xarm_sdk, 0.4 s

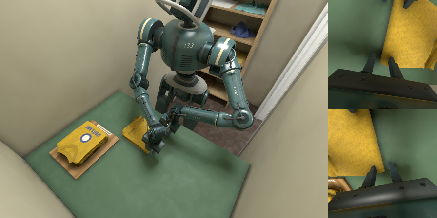R 474 76 809, 0 -23 -97, 4 97 -23, 36. L 339 81 808, 14 -23 -96, -4 -97 23, 37. Base. Camera 839 368 1633, -58 -35 -73, -54 84 3
right.set_servo_cartesian([474.4, 76.1, 808.6, -166.9, 0.3, 177.8])
right.set_gripper_position(277)
left.set_servo_cartesian([339.5, 80.9, 808.4, 166.6, -8.7, -0.5])
left.set_gripper_position(284)
base.move(0.0, 0.0, 0.0)

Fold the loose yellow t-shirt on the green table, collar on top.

right.set_servo_cartesian([473.9, 75.4, 805.7, -167.0, 0.3, 177.8])
left.set_servo_cartesian([340.4, 80.7, 807.0, 166.8, -8.7, -0.5])
base.move(0.0, -0.2, 0.0)
